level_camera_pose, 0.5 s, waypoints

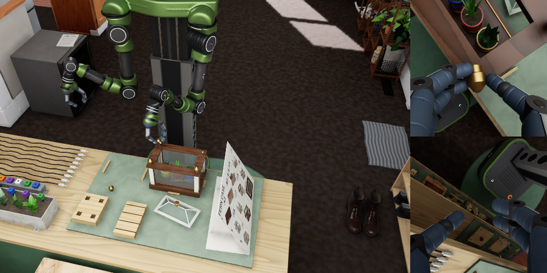R -719 1332 1674, 26 96 2, 79 -23 57, 34, tips 0 -26 145, 12 25 147, -12 25 146. L -218 1263 1294, 22 93 -28, -79 0 -62, 17, tips 0 17 145, 12 -16 146, -12 -19 147. Base. Camera 2301, 1 69 72, 100 -1 0
R320833669526596502579477557034t500500500i500500500m500500500 L446816574522593472421500438017t500500500i500500500m500500500 B500500500

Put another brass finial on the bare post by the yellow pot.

R320833669526597502579478557033t500501500 L446818574522593472421500439003t500487495i500509496m500514495
